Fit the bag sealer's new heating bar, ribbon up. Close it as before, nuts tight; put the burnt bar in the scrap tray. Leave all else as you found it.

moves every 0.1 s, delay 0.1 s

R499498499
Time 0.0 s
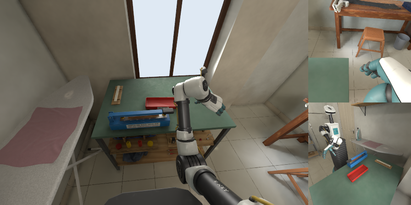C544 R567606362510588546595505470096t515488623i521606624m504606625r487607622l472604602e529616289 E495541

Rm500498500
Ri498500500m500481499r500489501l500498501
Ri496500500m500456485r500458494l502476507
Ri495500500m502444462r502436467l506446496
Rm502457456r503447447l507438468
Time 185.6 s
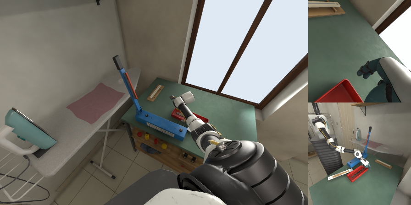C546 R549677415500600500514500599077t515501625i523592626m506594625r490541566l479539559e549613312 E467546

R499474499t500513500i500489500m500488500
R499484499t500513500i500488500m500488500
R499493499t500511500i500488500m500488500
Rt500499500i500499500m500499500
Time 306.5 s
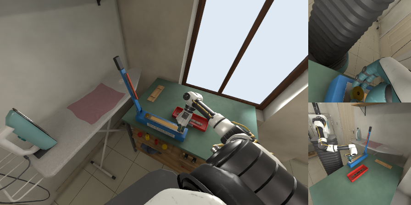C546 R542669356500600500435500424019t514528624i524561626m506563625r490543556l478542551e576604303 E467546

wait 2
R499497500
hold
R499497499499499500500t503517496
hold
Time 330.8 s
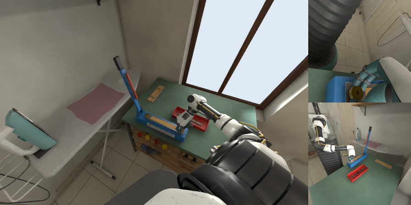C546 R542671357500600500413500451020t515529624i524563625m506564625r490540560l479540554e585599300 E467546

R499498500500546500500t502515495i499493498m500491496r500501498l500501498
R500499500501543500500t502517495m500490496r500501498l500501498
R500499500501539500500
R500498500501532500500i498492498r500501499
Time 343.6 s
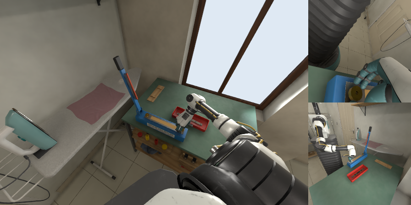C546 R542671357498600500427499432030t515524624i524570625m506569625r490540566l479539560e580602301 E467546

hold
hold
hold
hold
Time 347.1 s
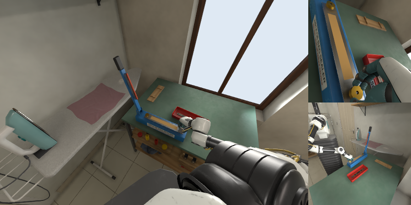C546 R542671357500600500475500597019t515530624i524564625m506564626r490542556l478542551e596598273 E467546

R499499500500553499500t501510497m499494497
R499499500500553499500t500510497i499494498
R499498500499552499500t500511497m500495498
R499498500499548499500
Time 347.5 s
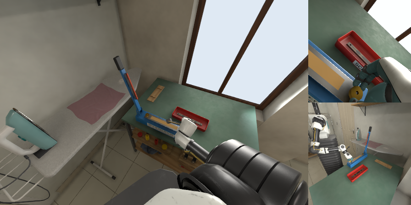C546 R542671357499600501544499590020t516529624i524564625m506564625r490543556l478542551e573620265 E467546

R499498500499541499500
R499498499500527499500t501512497m500493498
Rt502514496i498493498m499492497
R500498499
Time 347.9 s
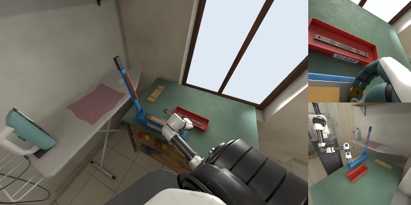C546 R542671357500600500584500554020t514529624i524563625m507564625r490543556l478542551e556628270 E467546

R500498499500500500500t502510498i499495499m500494498
hold
hold
R499498500500498500500t500506498i499497499m500496498
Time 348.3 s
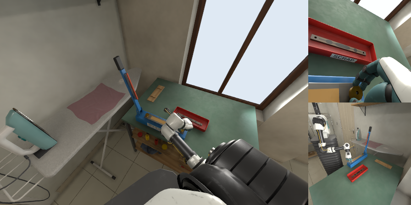C546 R542671357500600501586500552020t515529624i524564625m506564625r490543556l478542551e555628270 E467546

R499499500500495500500t500501500i499499500m499499500
R499499500500487500500t500498500i500502500m499502500
R500499499500477499500t500496500i500504500m500504500
R500499500500462500500i500504500m500504500
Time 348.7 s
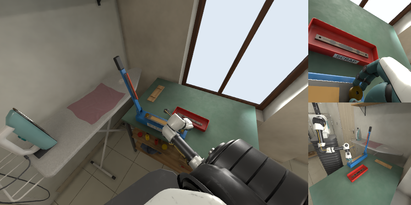C546 R542671357500600500580500561023t516527624i524565625m505565626r490543556l478542551e557628270 E467546

R500499499500449500500
R499498500500441500500i500502500m500502500r500499502l500499501
R499498499500438500500
R498498500500439501500i500501500r500499504l500499503
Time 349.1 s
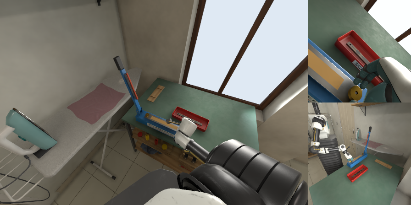C546 R543671357501600500526500597029t515524624i524569625m506569625r490542556l478541551e577618265 E467546

R498499499500440501500
R498498500500446501500r500499506l501499506
R498498500500452501500
R498498501500460501500r500500504l500500503
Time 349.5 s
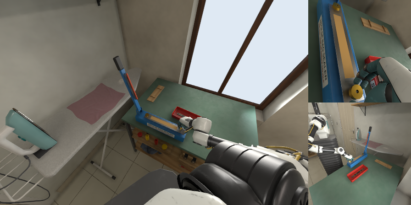C546 R542671357500600500453500588030t515524624i524569625m506569625r490541562l478540556e599593276 E467546

R498498501500467501500r500500502l500500502
R499498501500473500500r500500502
R500498500500476500500
R500499500500477499500l501500501
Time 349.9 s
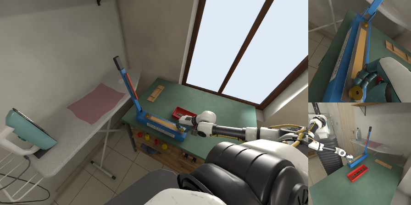C546 R542671357499600500421499561030t515524624i524569625m506569625r490541565l478540559e602579289 E467546

R500499500500477499500
R498498499500475500500r500499501
R498497499499474500500
R497497498499469500500
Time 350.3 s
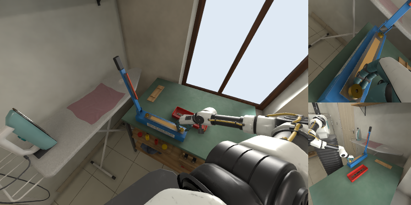C546 R543671357500600501406500534030t515524624i524569625m506569625r490540566l479540559e601575296 E467546

R497498498499462500500
R497498499500456501500
R498499499500453501500
R499499499500451500500
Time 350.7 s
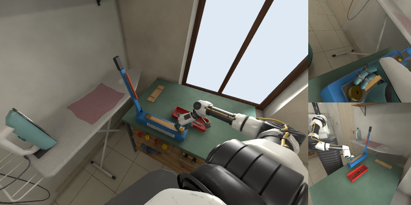C546 R542671357499600500401499485030t515524624i524569625m506569625r490540566l479540559e595586297 E467546

R499499499500452499500
R499499499500454499500
R500499499499464499500
R500499499499481498500
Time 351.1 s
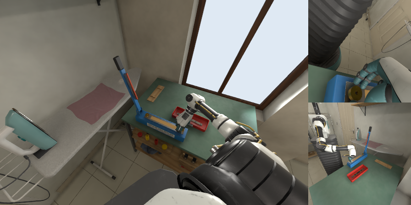C546 R542671357498600500428499430030t515524624i524569625m506569625r490540566l479540559e579603302 E467546

R501499499500494498500
hold
hold
hold
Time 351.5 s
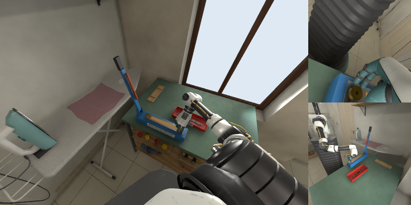C546 R542671357500600500436499423030t515524624i524569625m506569625r490540566l479540559e574606303 E467546

hold
Rt500504500i500495500m501495500
hold
Rt500504500i500495500m500495500
Rt500499500i500495500m500494500
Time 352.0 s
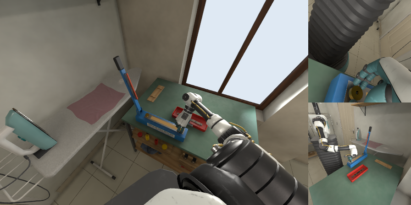C546 R542671357500600500436500423024t515527624i524566626m507566626r490540566l479540559e574606303 E467546

Ri500494500m500499500
Rt500504499i499498499m500498499
Rt501511497i499496498m499496497r500501498l500500498
Rt501516496i498494497m499493497r500500497
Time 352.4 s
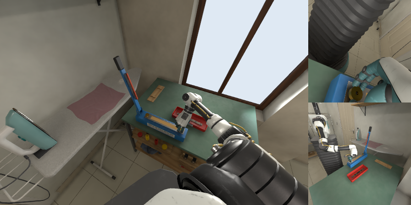C546 R542671357500600500436500423022t515526624i524563626m507564626r490540566l479540559e574606304 E467546

R499498500500504500500t501512497i499494498l501500497
R499498500500513500500t500510498m500494498r500500497
R499498500500526500500r500500497l501500498
R499498500500539500500r500500497l500500498
